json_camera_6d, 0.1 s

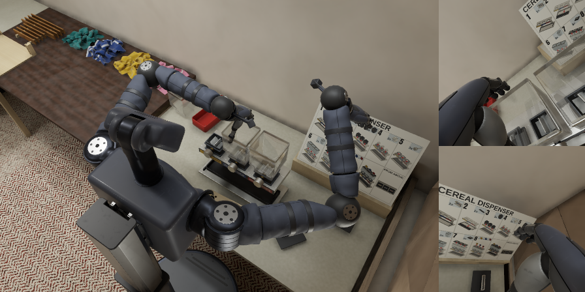R 416 -54 1144, 4 65 76, 90 -36 26, 96, tips 15 -19 119, 21 112 120, 4 113 121, -13 113 118, -28 110 98. L 80 -60 1288, -1 62 78, -59 63 -50, 96, tips 15 19 120, 21 -111 121, 4 -111 123, -13 -111 119, -27 -103 103. Base. Camera 1337, -5 -62 -78
{"right": {"position": [0.416, -0.054, 1.144], "rotation": [-0.439, -0.668, 0.600, 0.897, -0.359, 0.257], "gripper": 0.096, "thumb": [0.015, -0.019, 0.119], "index": [0.021, 0.112, 0.120], "middle": [0.004, 0.113, 0.121], "ring": [-0.013, 0.113, 0.118], "little": [-0.028, 0.110, 0.098]}, "left": {"position": [0.080, -0.060, 1.288], "rotation": [0.804, 0.471, -0.363, -0.594, 0.627, -0.504], "gripper": 0.096, "thumb": [0.015, 0.019, 0.120], "index": [0.021, -0.111, 0.121], "middle": [0.004, -0.111, 0.123], "ring": [-0.013, -0.111, 0.119], "little": [-0.027, -0.103, 0.103]}, "base": [0.000, 0.000, 0.000]}

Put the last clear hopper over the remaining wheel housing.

{"right": {"position": [0.416, -0.054, 1.145], "rotation": [-0.440, -0.668, 0.600, 0.897, -0.360, 0.257], "gripper": 0.096, "thumb": [0.015, -0.019, 0.119], "index": [0.021, 0.112, 0.120], "middle": [0.004, 0.113, 0.121], "ring": [-0.013, 0.113, 0.118], "little": [-0.028, 0.110, 0.098]}, "left": {"position": [0.081, -0.060, 1.288], "rotation": [0.804, 0.470, -0.363, -0.594, 0.627, -0.504], "gripper": 0.096, "thumb": [0.017, 0.019, 0.120], "index": [0.021, -0.113, 0.120], "middle": [0.004, -0.113, 0.121], "ring": [-0.013, -0.114, 0.118], "little": [-0.028, -0.109, 0.098]}, "base": [0.000, 0.000, 0.000]}
